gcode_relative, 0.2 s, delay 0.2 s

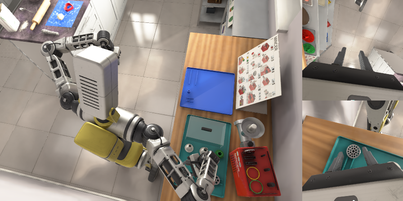R 18 -416 906, -40 42 -82, 73 68 0, 58. L 389 205 1125, 0 0 -100, -27 96 0, 40. Base. Camera -113 -379 2076, 34 25 -90, 43 -90 -9

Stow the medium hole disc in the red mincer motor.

T1 G91 G1 X-2.7 Y3.5 Z-8.5
